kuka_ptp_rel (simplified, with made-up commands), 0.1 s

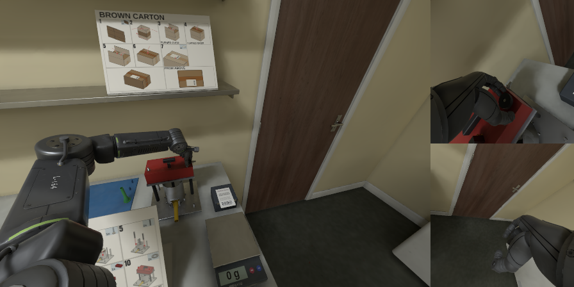R joints 128 68 -109 118 82 -74 52, 493 -269 434, 0 0 -100, 100 0 0, 17, tips 14 19 90, 14 60 91, 5 37 63, -9 34 55, -18 33 50. L joints 105 70 -118 92 63 -55 61, 565 450 254, -2 -1 -100, -89 -46 2, 41, tips 13 -13 104, 20 -67 105, 6 -67 105, -8 -33 55, -18 -33 49. Torso joints 821. Base. Head 30 31. Camera 131 45 714, 74 43 -52, 50 -87 0

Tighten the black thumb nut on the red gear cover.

R: PTP_REL {A1 0.03, A2 0.02, A3 0.01, A4 0.05, A5 0.00, A6 -0.03, A7 0.03}
R: GRIP(16.4)
L: PTP_REL {A1 -0.76, A2 -1.43, A3 0.86, A4 -0.86, A5 0.16, A6 -3.86, A7 5.38}
L: GRIP(35.3)
L: SET_thumb({thumb_x -0.2, thumb_y 5.8, thumb_z 0.0})
L: SET_index({index_x 1.0, index_y -0.9, index_z 0.0})
L: SET_middle({middle_x 0.0, middle_y -1.0, middle_z 0.0})
L: SET_little({little_x -0.1, little_y 0.1, little_z 1.0})
